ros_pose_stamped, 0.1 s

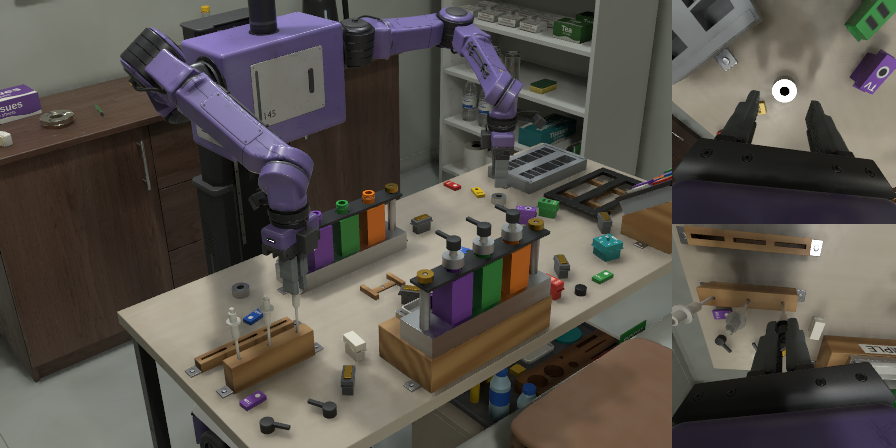R 576 -348 157, 0 0 -100, -20 98 0, 12. L 430 376 69, 0 0 -100, 72 -70 0, 58. Base. Camera 1576 -1066 926, -68 56 -47, 65 76 -5
right_pose: {position: {x: 0.5756, y: -0.3479, z: 0.1567}, orientation: {x: -0.101, y: 0.995, z: 0.000, w: 0.000}}
right_gripper: {position: 0.0116}
left_pose: {position: {x: 0.4300, y: 0.3762, z: 0.0688}, orientation: {x: 0.922, y: 0.388, z: 0.002, w: 0.001}}
left_gripper: {position: 0.0575}
base: {forward: 0.0000, left: 0.0000, turn_left: 0.000}

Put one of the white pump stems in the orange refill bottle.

right_pose: {position: {x: 0.5749, y: -0.3474, z: 0.1886}, orientation: {x: -0.101, y: 0.995, z: 0.001, w: 0.000}}
right_gripper: {position: 0.0005}
left_pose: {position: {x: 0.4301, y: 0.3763, z: 0.0857}, orientation: {x: 0.843, y: 0.539, z: 0.002, w: 0.001}}
